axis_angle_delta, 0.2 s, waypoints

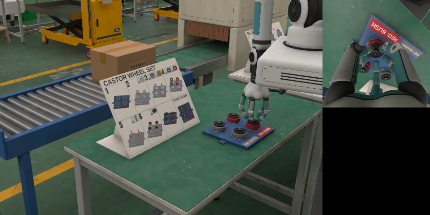R 245 -238 67, 0 0 -100, 62 79 0, 34, tips 0 -24 147, 23 -7 146, 15 21 147, -15 21 147, -24 -8 147. Base. Camera -46 1240 722, 40 -83 -39, -90 -44 1

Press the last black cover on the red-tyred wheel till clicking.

position: 0.0 0.0 0.0; gripper: 2.8; thumb: 0.0 0.5 -0.2; index: -0.3 0.1 -0.2; middle: -0.3 -0.4 -0.2; ring: 0.3 -0.4 -0.2; little: 0.5 0.2 -0.2
base: 0.0 0.0 0.0
